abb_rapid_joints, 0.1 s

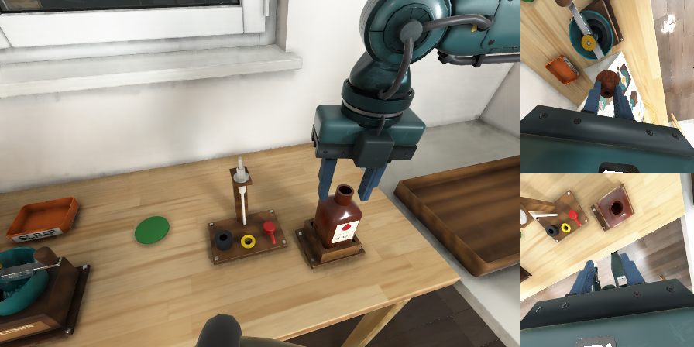R joints 131 47 -111 123 -62 84 79, 344 -165 250, 0 1 -100, -17 -99 -1, 48. L joints 118 91 -94 125 -91 111 -92, 327 432 251, 13 21 -97, -84 54 0, 23. Torso joints 383. Base. Head -8 41. Camera 113 -11 499, 75 -10 -66, -14 -99 0
T_ROB_R: MoveAbsJ [130.7,46.9,-111.1,123.5,-61.6,83.5,79.5], vmax, fine, tool0;
T_ROB_R: g_MoveTo 47.9;
T_ROB_L: MoveAbsJ [118.3,91.1,-93.5,125.0,-90.8,110.5,-91.6], vmax, fine, tool0;
T_ROB_L: g_MoveTo 23.0;
Set_torso [383.1];
Set_base [0.0,0.0,0.0];
Set_head [-7.9,41.0];

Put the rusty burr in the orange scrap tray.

T_ROB_R: MoveAbsJ [130.7,46.8,-111.1,123.5,-61.6,83.5,79.6], vmax, fine, tool0;
T_ROB_L: MoveAbsJ [118.3,91.2,-93.5,124.9,-90.9,110.5,-91.8], vmax, fine, tool0;
T_ROB_L: g_MoveTo 0.0;
Set_base [4.4,-29.0,0.0];
